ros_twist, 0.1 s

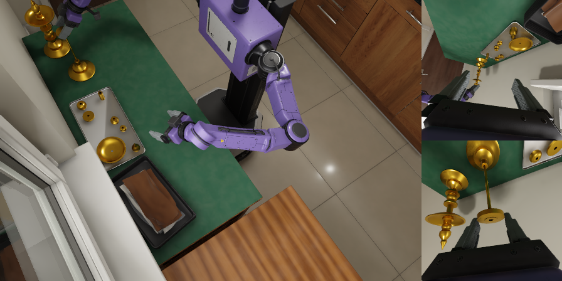R 661 -353 274, 63 -15 -76, 23 97 0, 55. L 534 214 259, 29 -76 -58, 93 36 0, 93. Base. Camera 752 721 1335, -28 -30 -91, -83 56 7

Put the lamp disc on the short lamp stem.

right_twist: {linear: {x: 0.003, y: 0.000, z: -0.021}, angular: {x: 0.00, y: 0.00, z: 0.00}}
right_gripper: {position: 0.045}
left_twist: {linear: {x: 0.000, y: 0.000, z: 0.000}, angular: {x: 0.00, y: 0.00, z: 0.00}}
left_gripper: {position: 0.093}
cmd_vel: {linear: {x: 0.000, y: 0.000}, angular: {z: 0.00}}
